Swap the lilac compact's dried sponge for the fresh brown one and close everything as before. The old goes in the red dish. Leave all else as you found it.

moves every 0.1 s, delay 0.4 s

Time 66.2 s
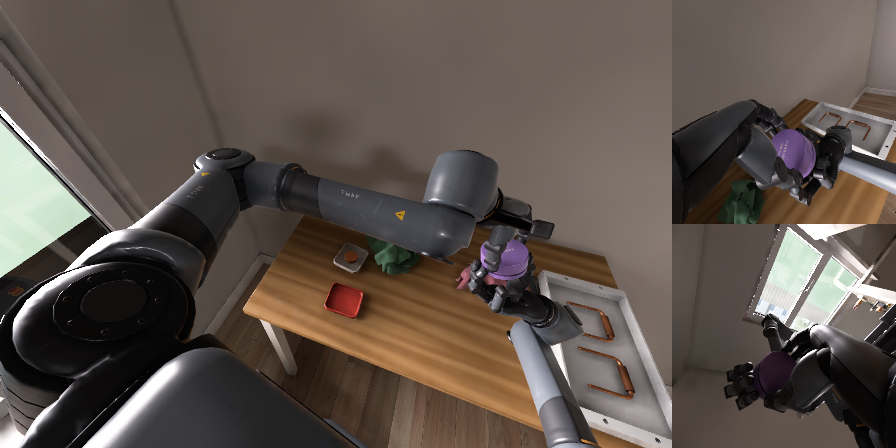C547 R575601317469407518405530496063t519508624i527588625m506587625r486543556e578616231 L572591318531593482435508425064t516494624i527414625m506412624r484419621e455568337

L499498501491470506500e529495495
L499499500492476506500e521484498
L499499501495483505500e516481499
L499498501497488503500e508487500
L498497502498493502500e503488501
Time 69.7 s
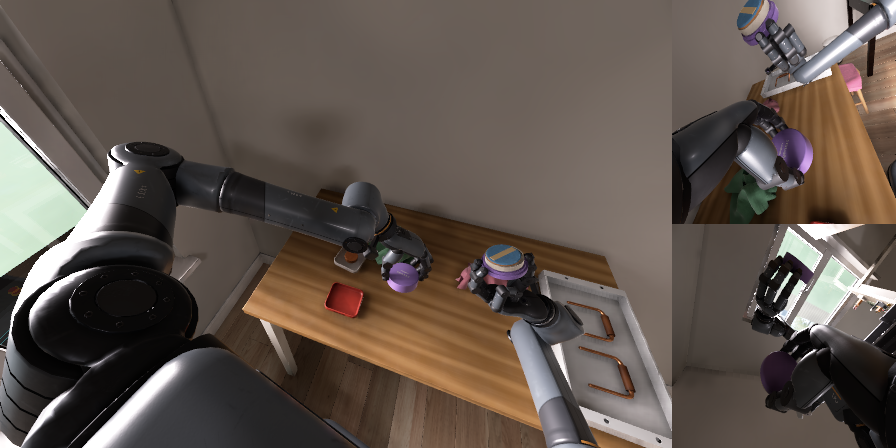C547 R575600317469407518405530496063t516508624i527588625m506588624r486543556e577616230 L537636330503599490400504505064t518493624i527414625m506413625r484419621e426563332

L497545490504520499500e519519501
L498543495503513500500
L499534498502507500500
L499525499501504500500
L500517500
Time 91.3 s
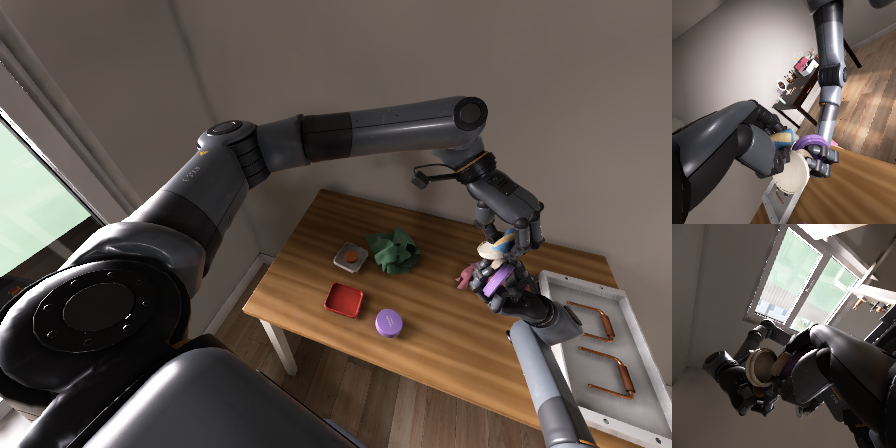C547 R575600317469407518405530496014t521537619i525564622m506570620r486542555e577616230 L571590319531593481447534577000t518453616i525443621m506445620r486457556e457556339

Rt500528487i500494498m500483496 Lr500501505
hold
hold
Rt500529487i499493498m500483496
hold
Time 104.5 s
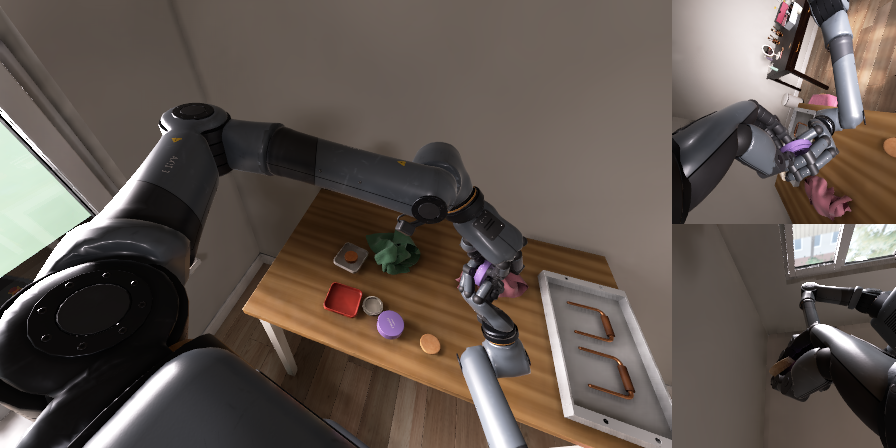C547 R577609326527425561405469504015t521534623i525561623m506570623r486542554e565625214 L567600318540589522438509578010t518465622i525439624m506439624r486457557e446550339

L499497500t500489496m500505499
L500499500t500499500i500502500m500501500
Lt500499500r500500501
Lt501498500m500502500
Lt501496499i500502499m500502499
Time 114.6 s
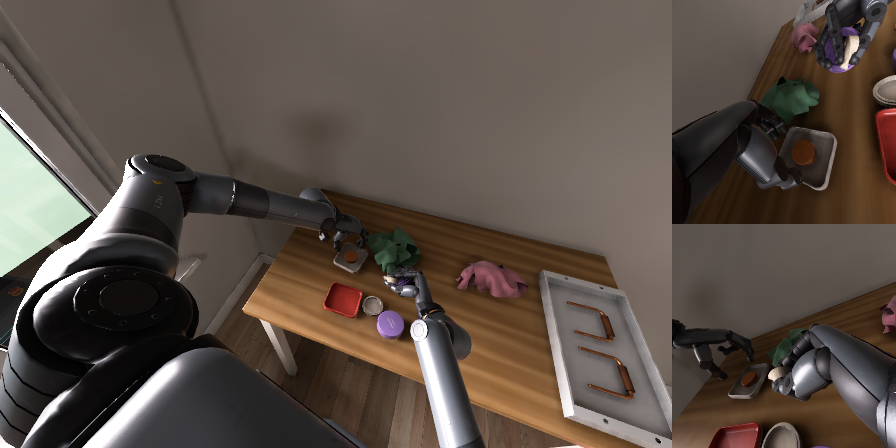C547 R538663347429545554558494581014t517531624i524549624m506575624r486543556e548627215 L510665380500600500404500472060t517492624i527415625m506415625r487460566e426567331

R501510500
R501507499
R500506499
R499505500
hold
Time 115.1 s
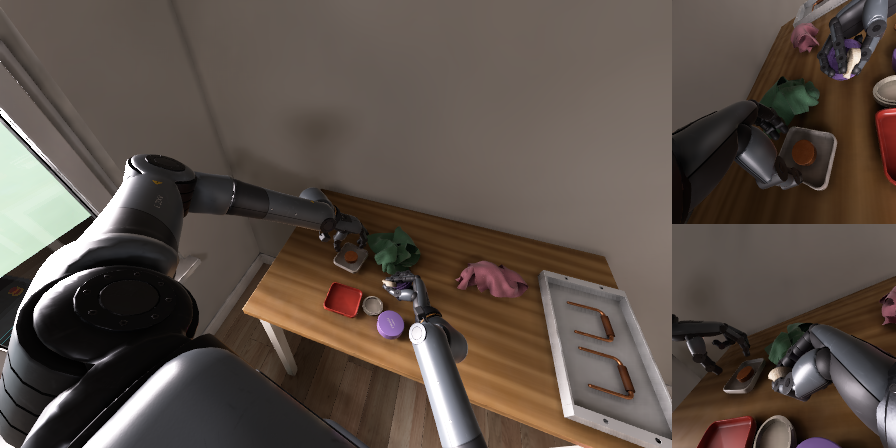C547 R538669347429545554558494581014t517531624i524549624m506575624r486543556e551626216 L510665380500600500404500472060t517492624i527415625m506415625r487460566e426567331

hold
hold
R500501499
R500502499
R501502500
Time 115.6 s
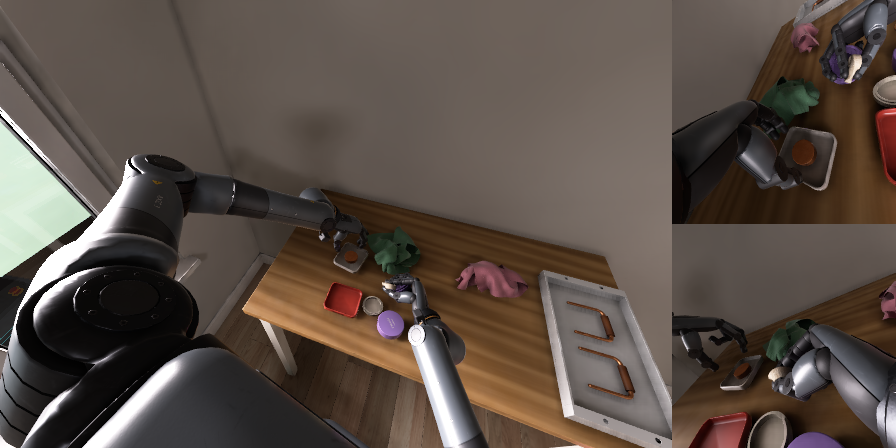C547 R538671347429545554558494581014t517531624i524549624m506575624r486543556e552626217 L510665380500600500404500472060t517492624i527415625m506415625r487460566e426567331

hold
R500500500
hold
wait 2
R500501500
R500502500
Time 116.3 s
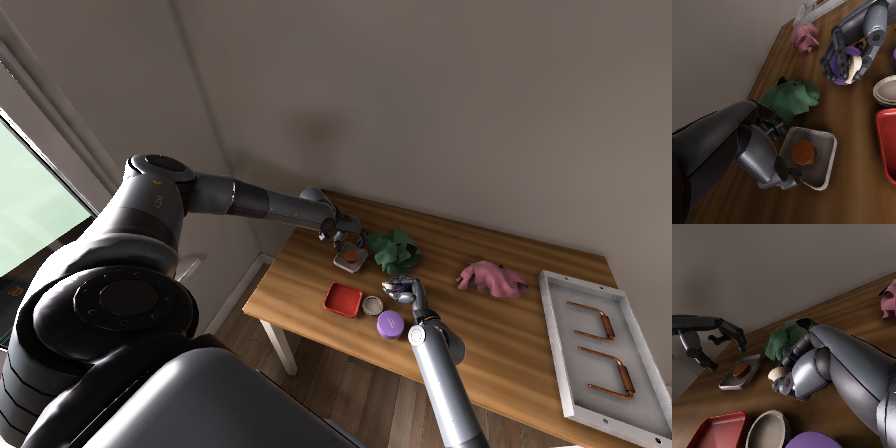C547 R538672347429545554558494581014t517531624i524549624m506575624r486543556e552626217 L510665380500600500404500472060t517492624i527415625m506415625r487460566e426567331

hold
hold
hold
R500502499
R500503499
R500503500
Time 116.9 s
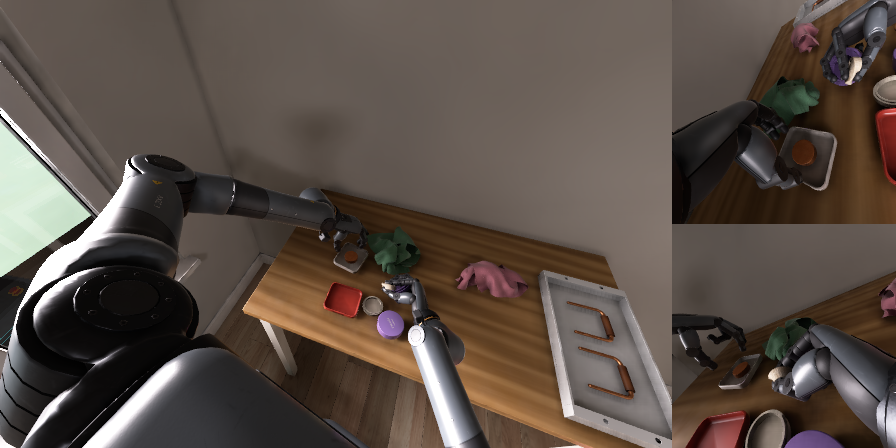C547 R538672347429545554558494581014t517531624i524549624m506575624r486543556e553626217 L510665380500600500404500472060t517492624i527415625m506415625r487460566e426567331

R500504500
Rt502519494i499491496m500495499
Rt502521493i499490496
Rt502522493m500494499
Ri499489495
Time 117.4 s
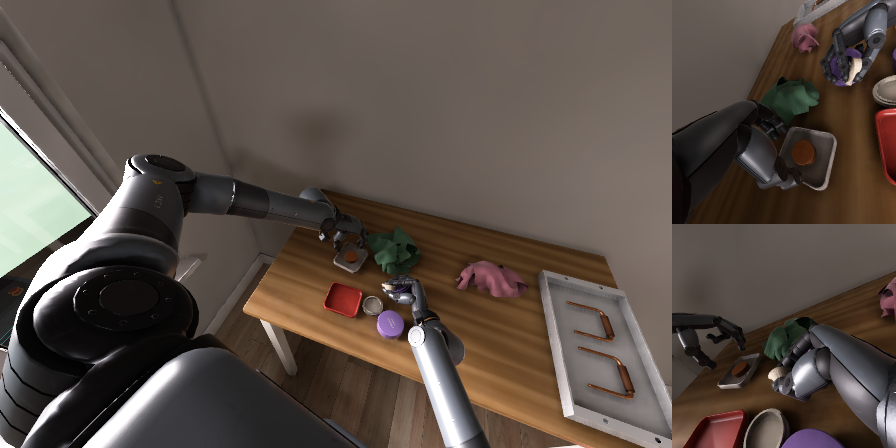C547 R538673347429544555558493581014t517531624i524549624m506575624r486543556e553626218 L510665381500600500404500472060t517492624i527415625m506415625r487460566e426567332

hold
hold
R499500500t501520493
R499499500
hold
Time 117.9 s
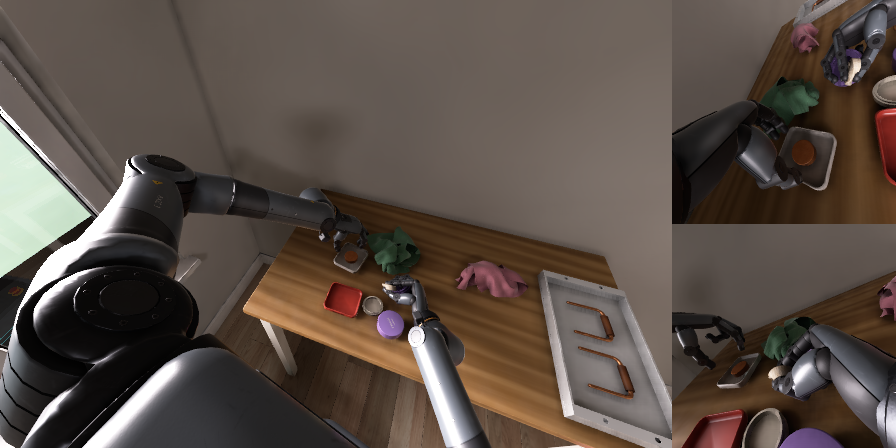C547 R538673347429545555558493581012t518533624i524550625m506574623r486543556e554626217 L510665381500600500404500472060t517492624i527415625m506415625r487460566e426567332

Rt501515496i499491497m500498500
hold
hold
hold
Rm500507500
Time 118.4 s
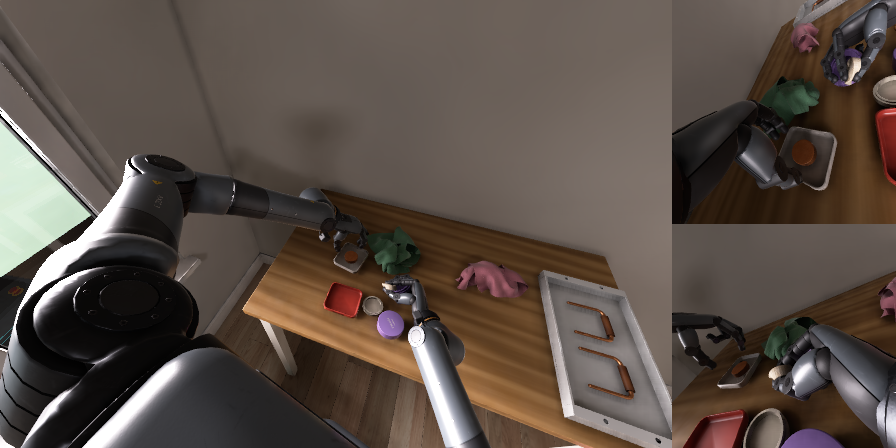C547 R538673347429545554558494581012t517533624i524550625m506574623r486543556e553626217 L510665380500600500404500472060t517492624i527415625m506415625r487460566e426567331

Rm500508501
Rm500508501
Rm500508501
R500499500t502514496m500508501
Rm500508500
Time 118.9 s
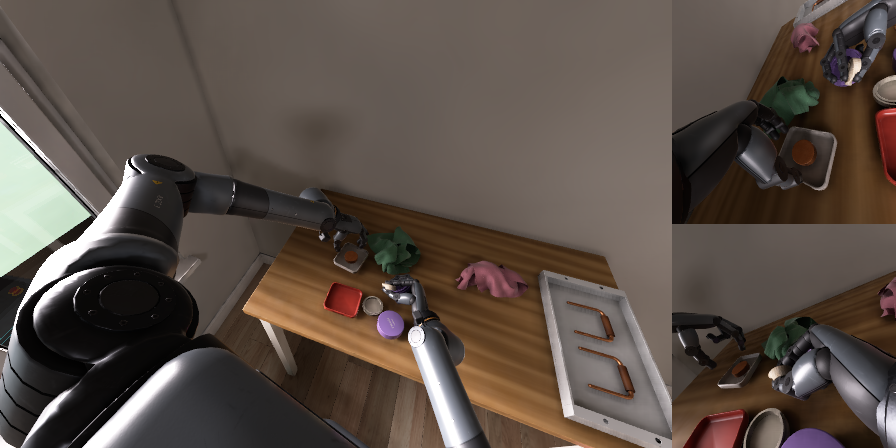C547 R538673347429545554558494581015t517533624i524550625m506580623r486543556e553626217 L510665380500600500404500472060t517492624i527415625m506415625r487460566e426567331

Rm500508500
Rm500508500
Rm500508500
Rm500508499
Rm500507499
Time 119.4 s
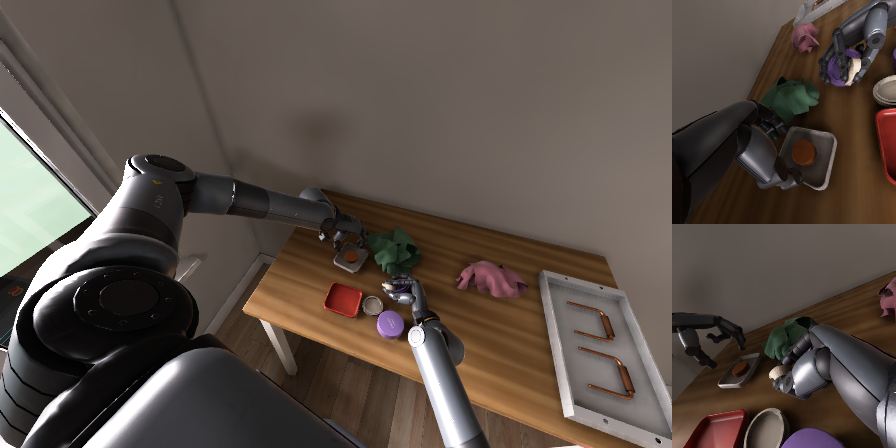C547 R538673347429545554558494581021t516534624i524551625m506592625r486543556e553626217 L510665380500600500404500472060t517492624i527415625m506415625r487460566e426567331

hold
hold
R502500499
R505499498
R506499498
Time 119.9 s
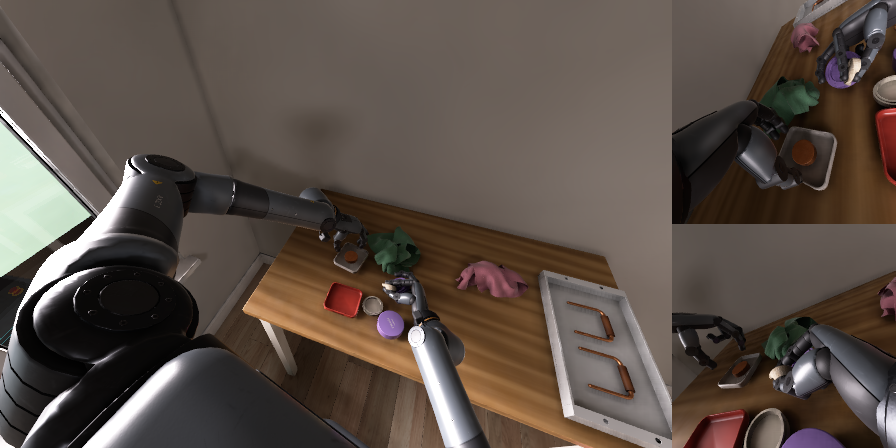C547 R538673347429545554558494581026t516534624i524551625m506603624r486543556e553626217 L510665380500600500404500472060t517492624i527415625m506415625r487460566e426567331

R505499497
R505499497
R505499497
R506499497
R506499497
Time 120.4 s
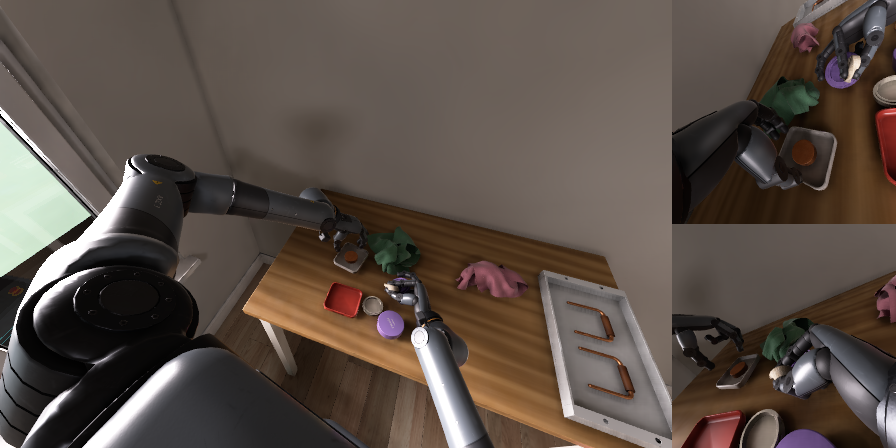C547 R540672346429545554558494581027t516534624i524551625m506604624r486543556e555626216 L510665380500600500404500472060t517492624i527415625m506415625r487460566e426567331

R506499497
R506499497
R506499497
R507499497
R508498497
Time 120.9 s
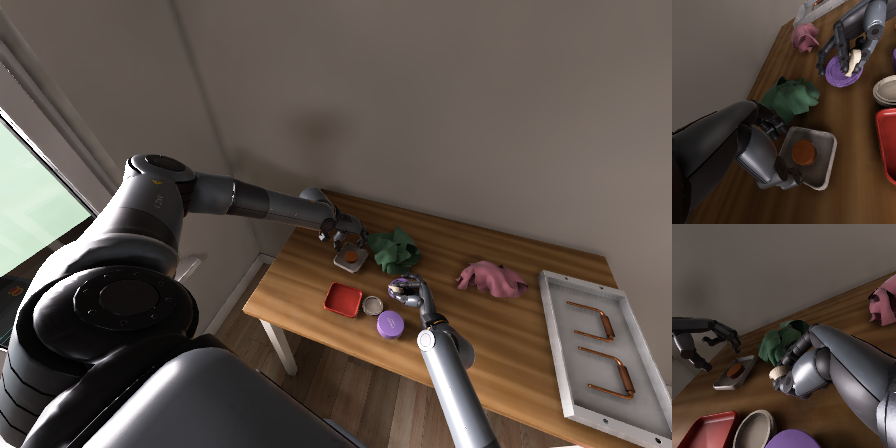C547 R543672345429545554558494581027t516534624i524551625m506604624r486543556e557626214 L510665380500600500404500472060t517492624i527415625m506415625r487460566e426567331

R507496497
R506492497
R505490497
R504489497
R503490498
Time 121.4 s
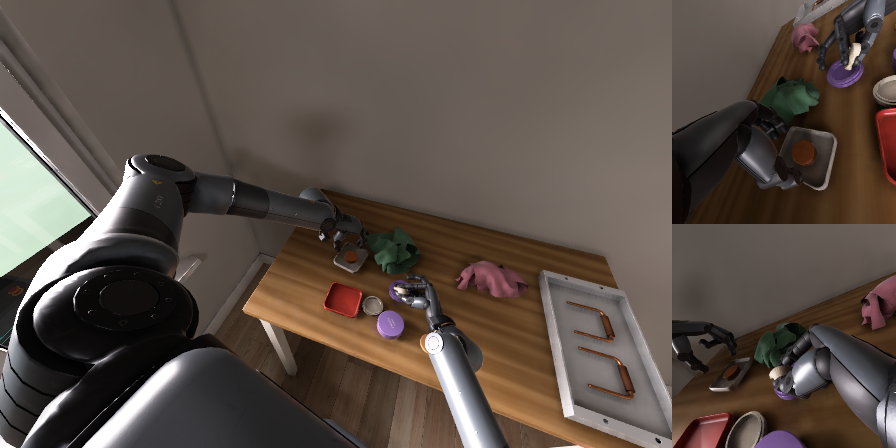C547 R547671343429545554558494581027t516534624i524551625m506604624r486543556e560626213 L510665380500600500404500472060t517492624i527415625m506415625r487460566e426567331

R502494499m500501501
hold
R500499500
hold
hold
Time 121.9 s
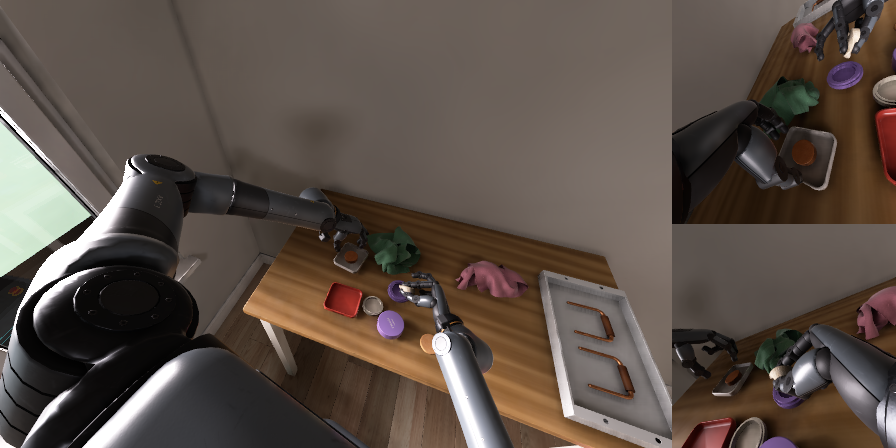C547 R549666342429545554558494581027t516534624i524551625m506604624r486543556e560626210 L510665380500600500404500472060t517492624i527415625m506415625r487460566e426567331

hold
R496490500497498496500
R491480501495496490500e483503500
R481478501492495484500e482502502
R469483500490494480500e485501505
R462490499490494478500e492500508
R458498499490494478500e500499512
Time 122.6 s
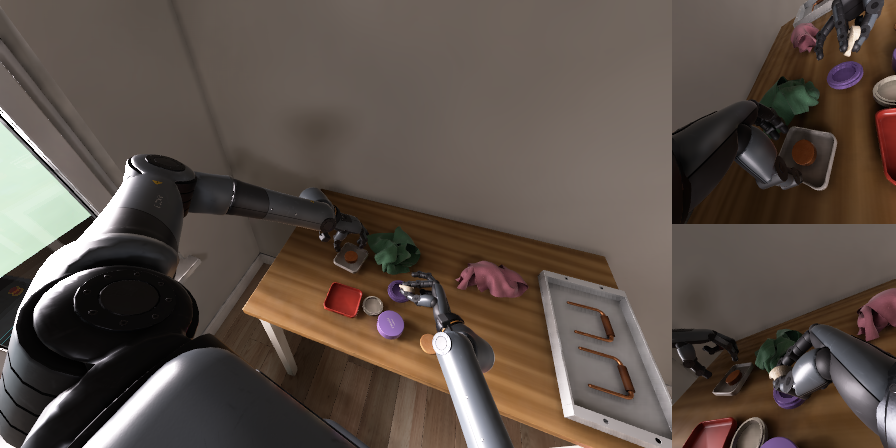C547 R547663342430549551556494583027t516534624i524551625m506605625r486543556e555627210 L509665380500600500404500472060t517492624i527415625m506415625r487460566e425567331

R457503499491494480500e505498516
R459505499492494482500e507497521
R462506499492495483500e509495524
R464506499493495485500e510493527
R467508500495496489500e509492527
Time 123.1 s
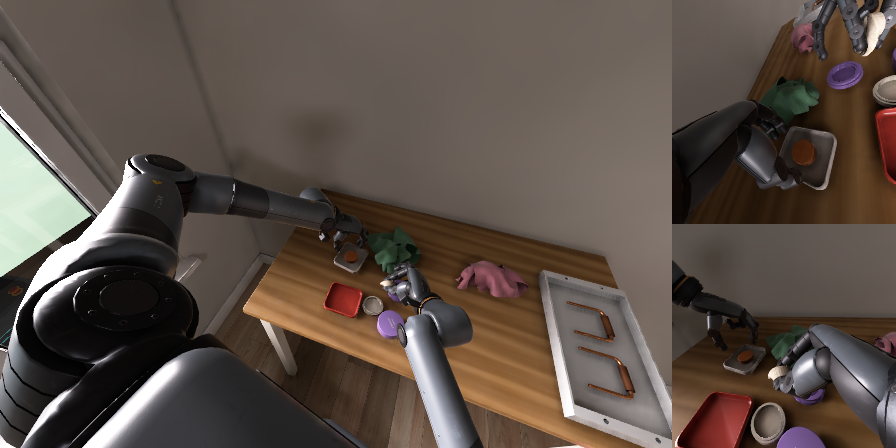C547 R530659341449580533543491590027t516534624i524551625m506605625r486543556e553626216 L510665380500600500404500472060t517492624i527415625m506415625r487460566e426567331

R471510501496497492500e501493523
R476509501497498494500e493496517
R481507500498498495500
R489504500
R496502500499500499500
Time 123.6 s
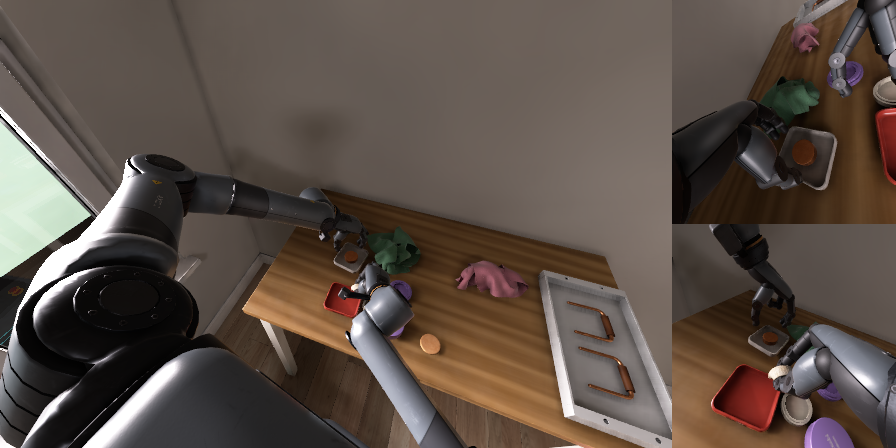C547 R511663340471594518534492594027t516534624i524551625m506605625r486543556e556623229 L510665380500600500404500472060t517492624i527415625m506415625r487460566e426567331

hold
hold
hold
hold
R500509498
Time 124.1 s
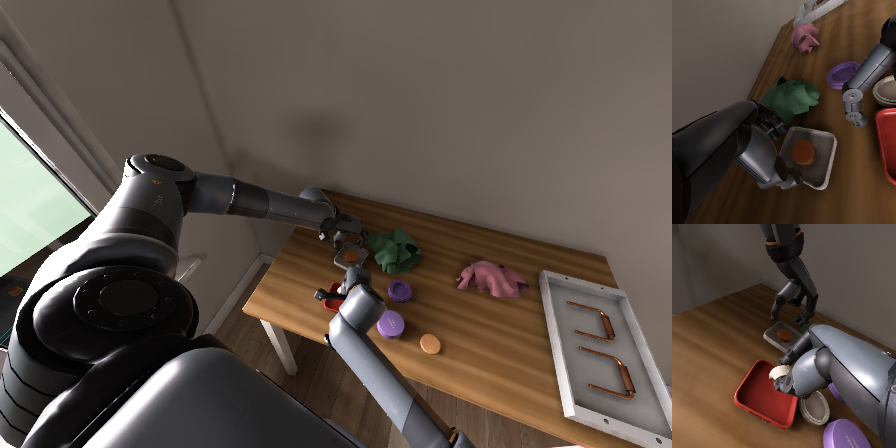C547 R504666341476596515531493595027t516534624i524551625m506605625r486543556e553622232 L510665380500600500404500472060t517492624i527415625m506415625r487460566e426567331

R500518496
R500521496
R499518498
R499514499
R500510499
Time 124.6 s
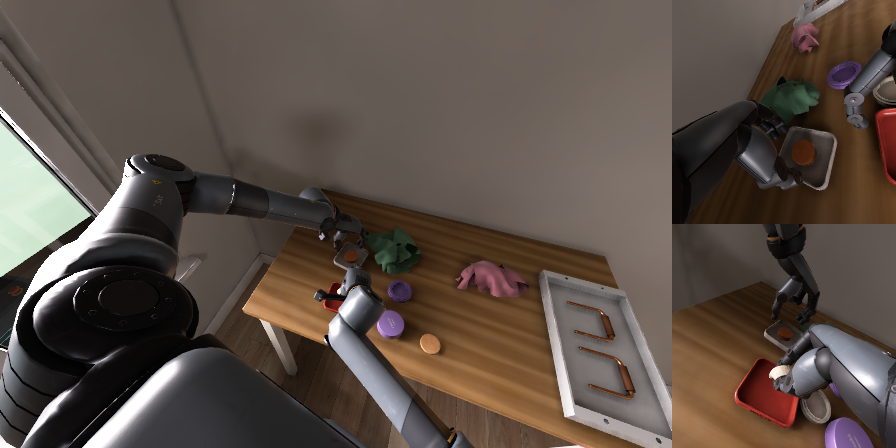C547 R504670340476596515531493595027t516534624i524551625m506605625r486543556e552622231 L510665380500600500404500472060t517492624i527415625m506415625r487460566e426567331

R500505499
R500501500
hold
hold
Rt499491500i500504501
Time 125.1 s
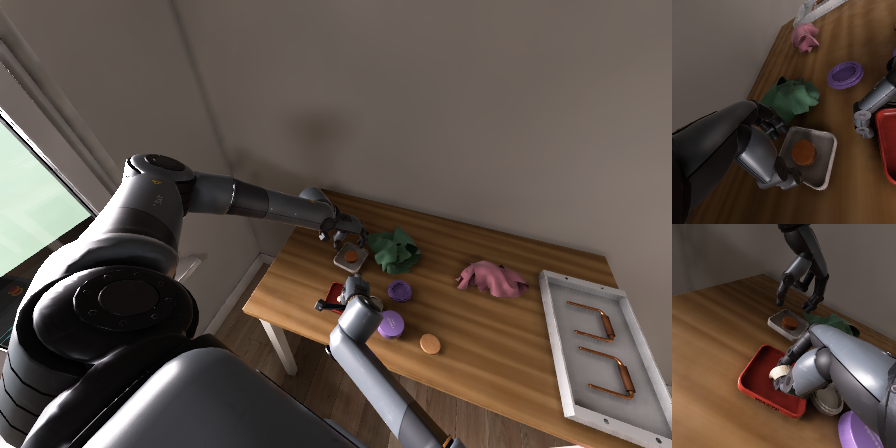C547 R504676339476596515531493595027t516534624i524551625m506605625r486543556e551623231 L510665380500600500404500472060t517492624i527415625m506415625r487460566e426567331

Rt499492500
Rt499492500i500504501
Rt498490500i500504501
Rt497488500i500504501
Rt497486500i500504501
Rt497485500i500504501
Rt497485499i500504501
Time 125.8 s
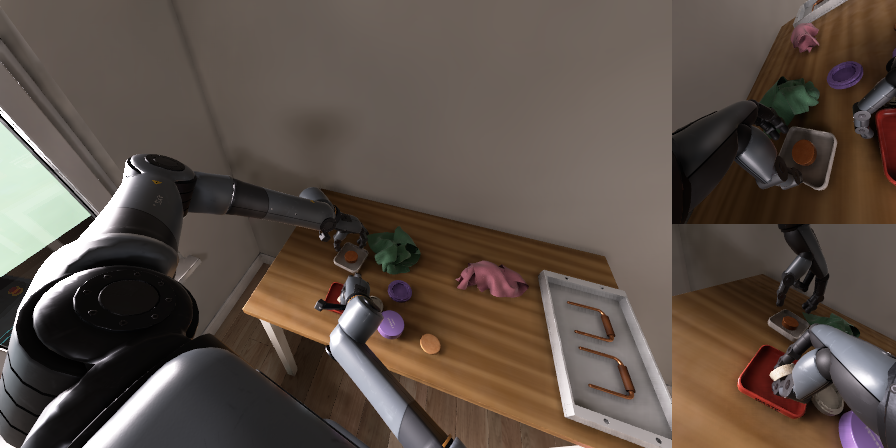C547 R504676339476596515531493595036t516528624i524555626m506605625r486543556e551623231 L510665380500600500404500472060t517492624i527415625m506415625r487460566e426567331

Rt497486499i500504501
Rt498490499i500504501
Rt499498500
Rt500501500i500504500
hold
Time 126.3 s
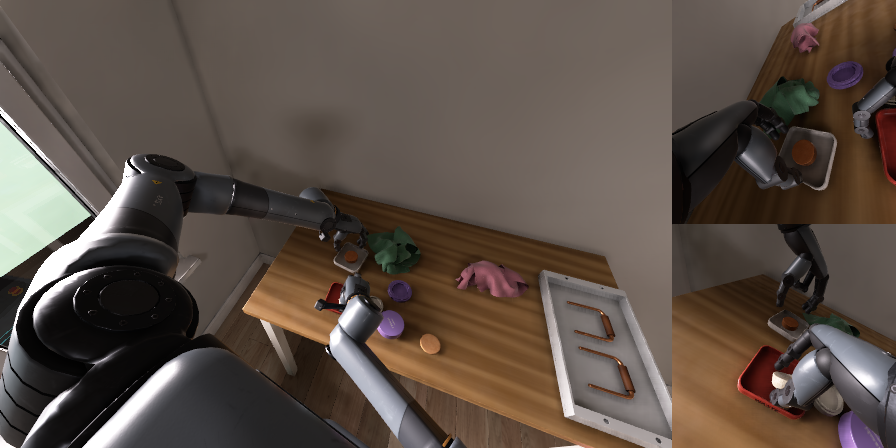C547 R504676339476596515531493595055t513512623i525561628m506605625r486543556e551623231 L510665380500600500404500472060t517492624i527415625m506415625r487460566e426567331

R500497500
R500490500
R501483500500501499500
R504479499498503498500i500504501
R510479498496506496500e501498504
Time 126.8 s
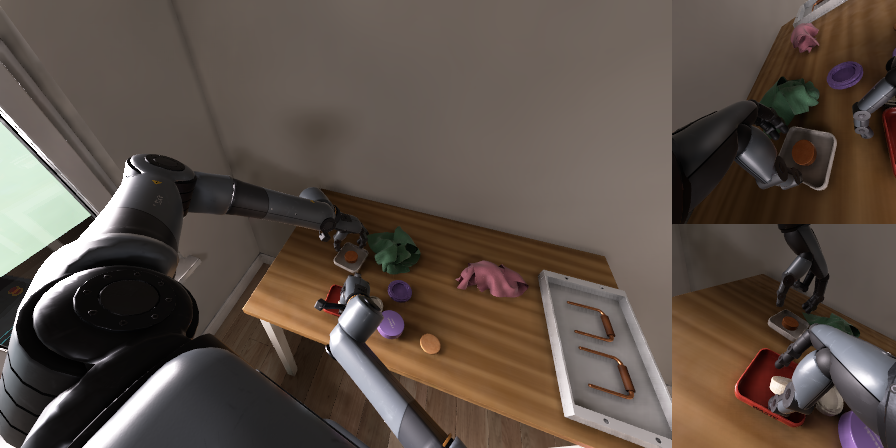C547 R504676339476596514531494595060t512507623i525563628m506605625r486543556e551623231 L510665380500600500404500472060t517492624i527415625m506415625r487460566e426567332

R516482497495509494500e502497506
R523490496494510492500i500504500e508496509
R527497495493511491500i500504500e510495510
R528500495493511491500e505496508
R526501495494510492500i500504500e500498505
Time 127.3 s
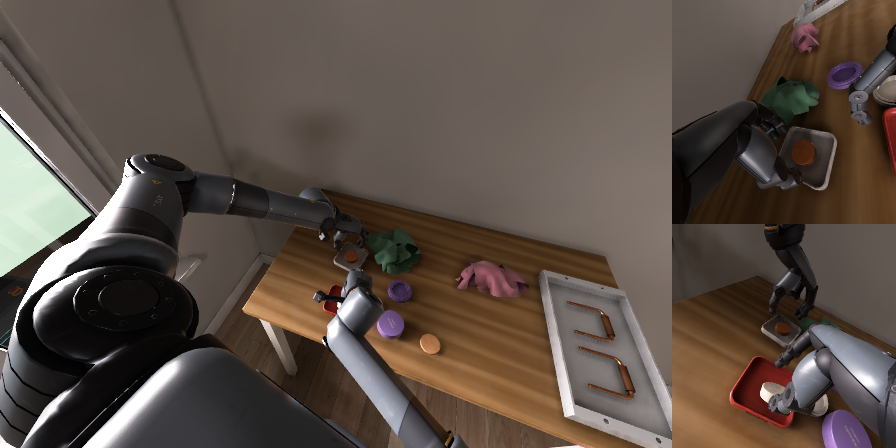C547 R507667339481597512537496593061t512508623i525566628m506605625r486543556e552622232 L510665381500600500404500472060t517492624i527415625m506415625r487460566e426567332

R520501496495508494500i500504500e499499504
R513501497496506496500
R507501499i500504500
Ri500504500
hold
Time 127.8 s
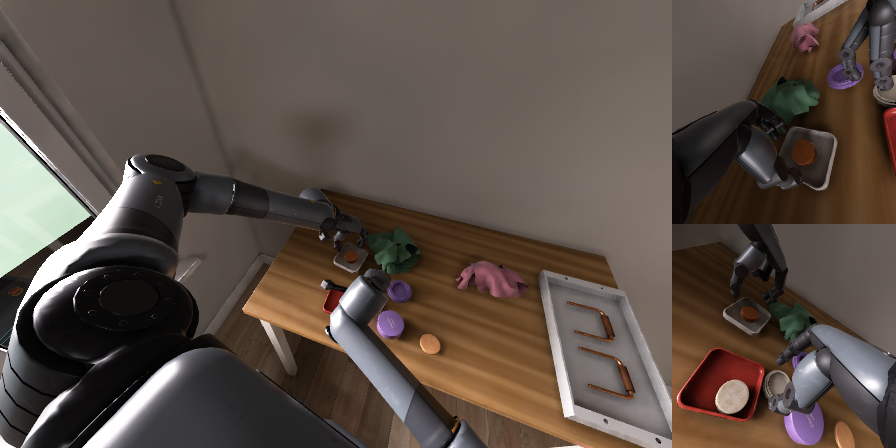C547 R522666336497600503554499584063t512508623i526571628m506605625r486543556e554621235 L510665380500600500404500472060t517492624i527415625m506415625r487460566e426567331

Ri500504500
Ri500504500
hold
Rt505500501i501508497m500481500r500498508
Rt505495501i501512497m500486500
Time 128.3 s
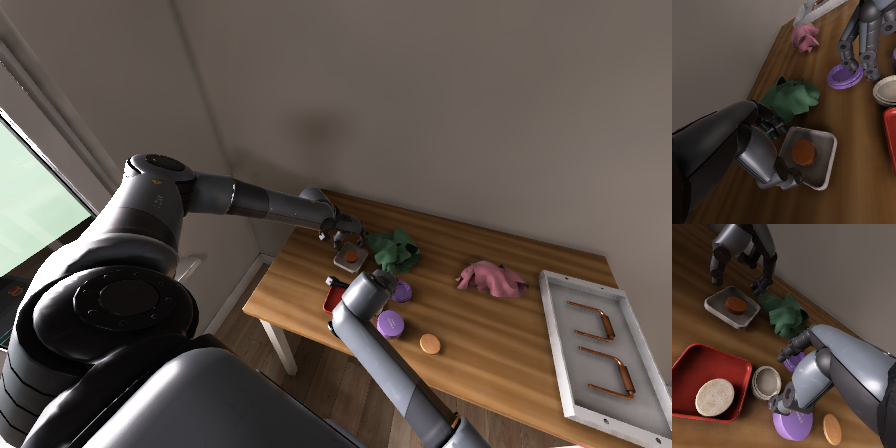C547 R524666335500600500557500582066t512508623i526577628m506605625r486543556e554620236 L510665380500600500404500472060t517492624i527415625m506415625r487460566e426567331

Ri501511497
Rr500499505
R500501500i500502499
R500508499500499500500
R500516499500498500500
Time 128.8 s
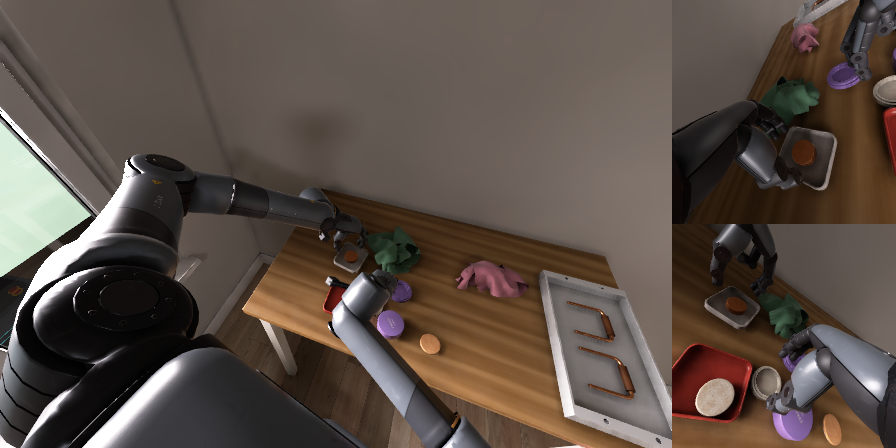C547 R524666335500600500557500582069t516504624i527589626m506590625r487541564e554620236 L510665380500600500404500472060t517492624i527415625m506415625r487460566e426567331

R500519499500498500500
R500518500
R500514500500499500500
R500511500
R500509500
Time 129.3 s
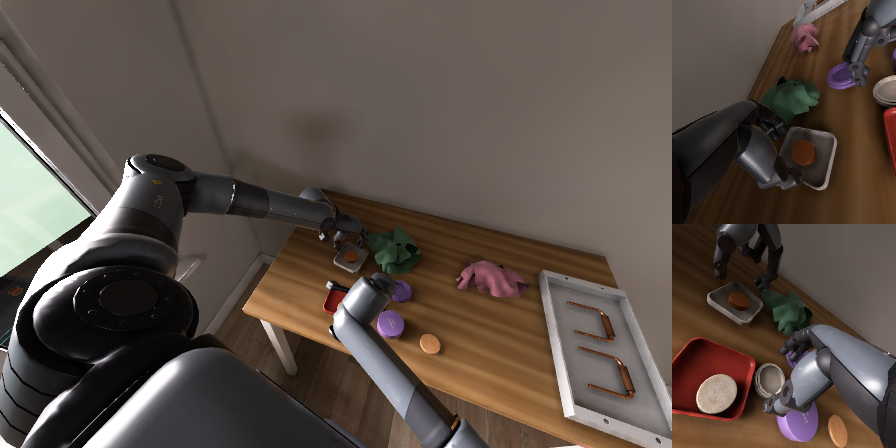C547 R524671335500600500555500583071t517503624i528591625m506591625r487540567e554621235 L510665380500600500404500472060t517492624i527415625m506415625r487460566e426567331

R500508500
R500505500
hold
Rm500501500
hold
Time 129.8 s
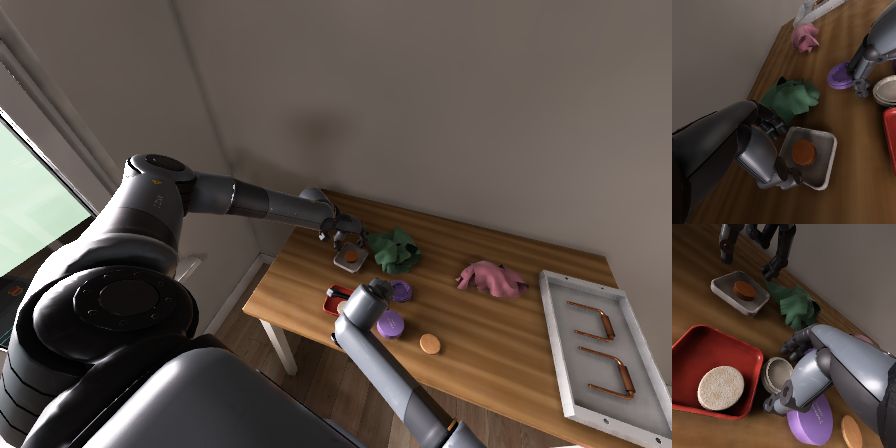C547 R524678335500600500555500584071t517503624i528591625m506591625r487540567e553621235 L510665380500600500404500472060t517492624i527415625m506415625r487460566e426567331

Rt500501500i500497500m500497500
Rt500507500i499491500m500492500
R500499500t500510500i499494500m500489500
Rt500503500i500499500m500498500
Rt500507500i500497500m500497500r500500497
Rt501510499i499493500m500496499
Rr500500497
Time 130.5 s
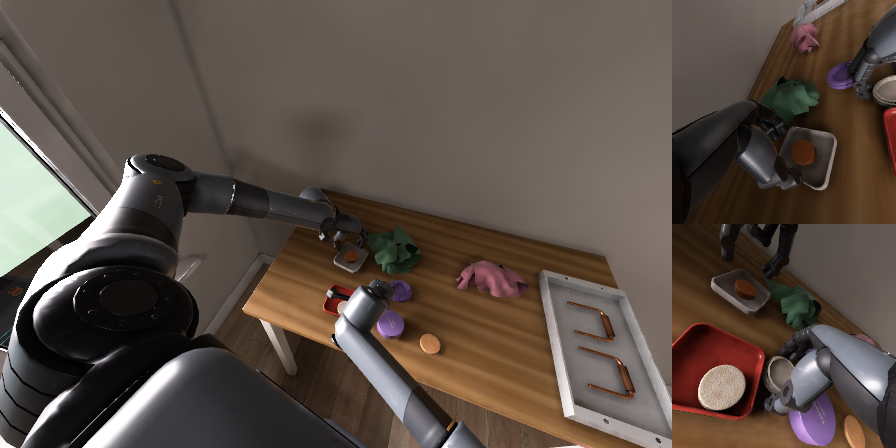C547 R524678335500600500555500584060t517508624i527584625m506584625r487540567e553621235 L510665380500600500404500472060t517492624i527415625m506415625r487460566e426567331

Rt501509499i499493500m500494499r500500497
R500499500t500510499m500494499r500500497
R500495500i499493499
R500490499r500500497
R500486499
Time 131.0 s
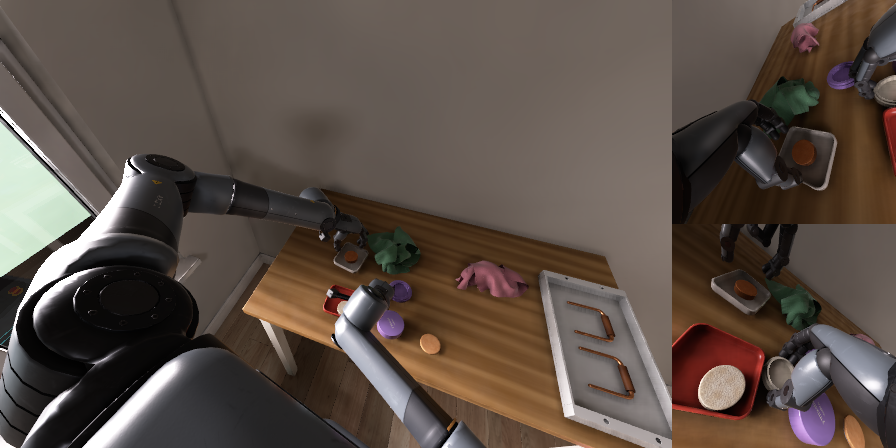C547 R524678335500600500555500584053t517512624i527582625m506582624r487540563e553621235 L510665380500600500404500472060t517492624i527415625m506415625r487460566e426567331

R500482500
R501480500t501511499m500495500r500501498e504499502
R500481500e505498502
R500488500
Rr500501499
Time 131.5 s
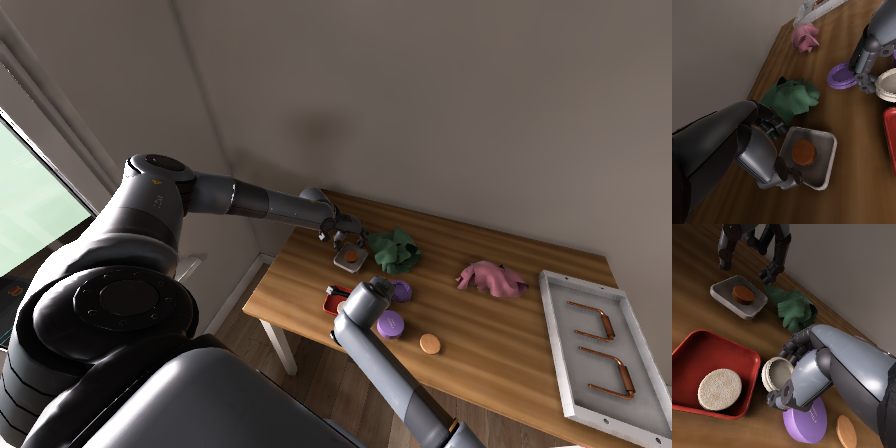C547 R524672335500600500555500584053t516512624i527581624m506581624r487540559e554621235 L510665380500600500404500472060t517492624i527415625m506415625r487460566e426567331

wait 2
Li500499500m500501499
Lt500505500i501494501m500512496
Lt500513500i501487501m500530481
Lt500518499i502483499m500537464
Lt500517498i501486498m500529459
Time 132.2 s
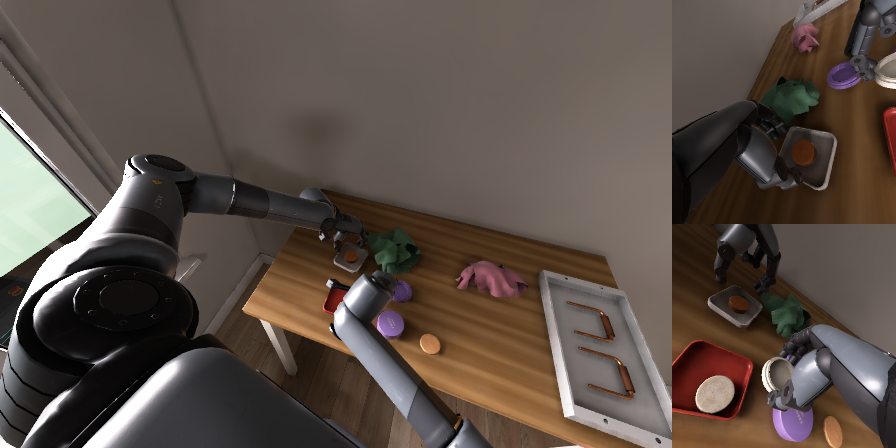C547 R524667335500600500555500584053t516512624i527581624m506581625r487542557e555621236 L510665380500600500404500472060t517492624i527415625m506415625r487460566e426567331

Lm500513472
hold
R500499500 Lm500501494
Lm500500495
R500493500 Lt500495501i499510501
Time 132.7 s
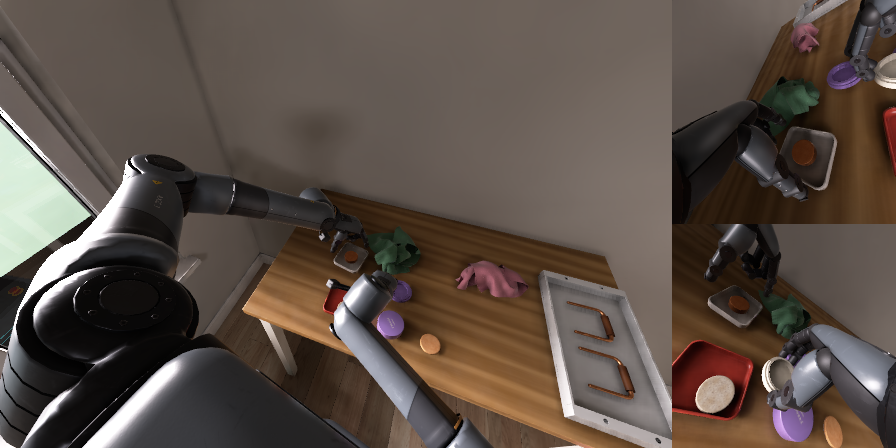C547 R524667335500600500555500584053t516512624i527581624m506581625r487542557e555621236 L510665380500600500404500472070t517512622i529395624m506456582r487460566e426567331

R501482500501499499500 Lt500489502i498516501
R504474504503494497500 Lt500487502i498515499
R510474511507486495500t502511499m500495499r500501499 Lt500488501i499512492
R515479516510481493500 Li499512485
R517485517510479492500 Li500507490
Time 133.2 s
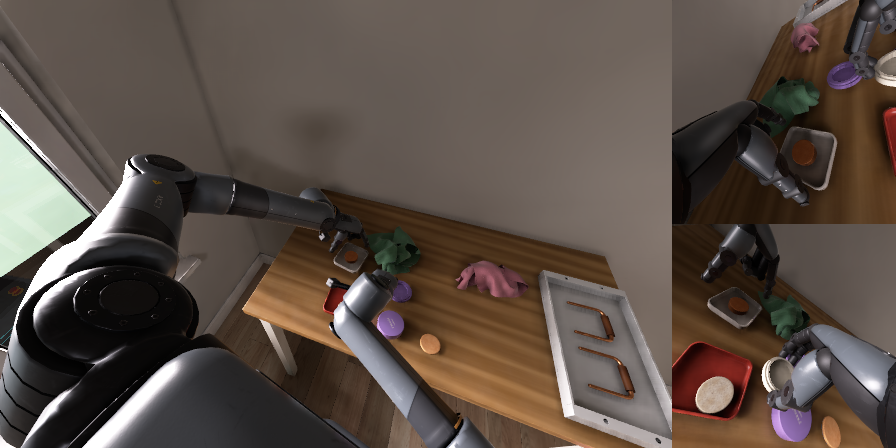C547 R524663335500600501554499584053t516512624i527581624m506581625r487542557e555620236 L510665380500600500404500472063t517510623i528404625m506456575r487460566e426567331

R517488517511479491500 Lt500498496i500503493
R516489516512479490500 Lt500494491i500501497
R516488515512480490500 Lt500489485
R517488514512481489500e531487498 Lt501484494i500508498m500500499r500499499
R517488513512482488500 Lt500503501i500500499m500500501r500499500
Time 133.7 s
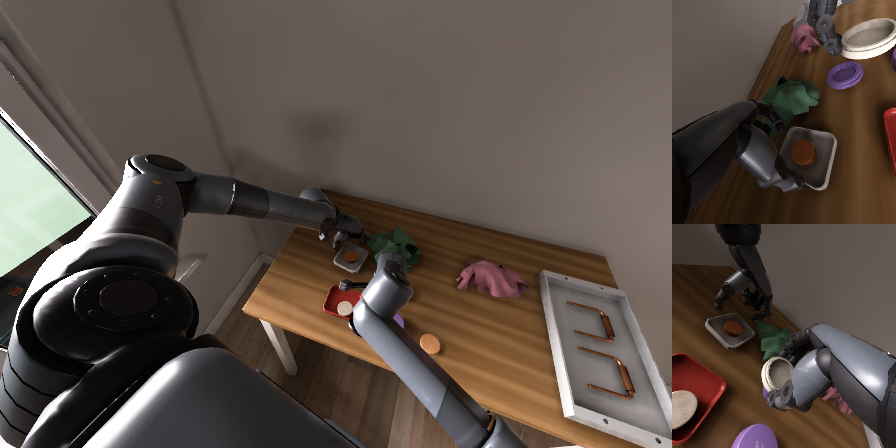C547 R532652344510598519522479595053t517512624i527581624m506581625r486543556e569618235 L510665380500600500404500472042t517497624i527420612m506456575r487460566e425567331

R516488512513483488500 Lt500501497i500499500m500500501
R516487512514484487500 Lt500502494r500500501
R516487511514484486500
R516487509515485486500 Lm500500499
R515486508515486486500
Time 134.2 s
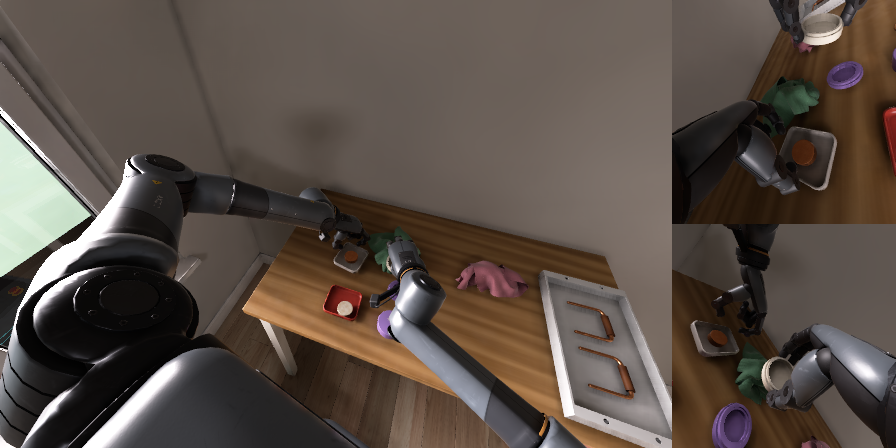C547 R541645352520587546482457589053t517512624i527581624m506581625r486543556e584611233 L509665380500600500404500472031t517488616i527423609m506456575r487459566e425567331

R513488505514488487500
R511488503513490488500
R508488503512491489500
R509488502512491488500e425538480
R513490500514490486500e418531487
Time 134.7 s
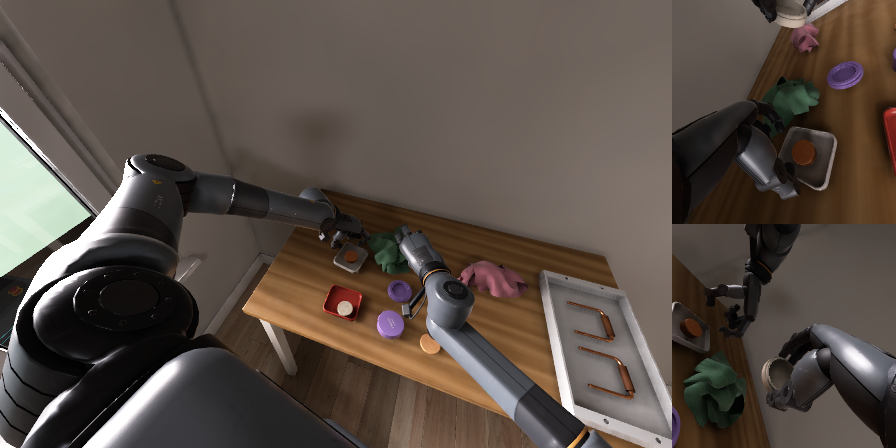C547 R549637358524564573447446566053t517512624i527581624m506581625r486543556e588611228 L509665380500600500404500472030t517486609i527422609m506456575r487460567e425567331

R515487497517491485500e441515496
R515483497519491484500e474504501
R515484496519492484500e496500501
R515485494519493484500e507499501
R514484492519493485500e512498500
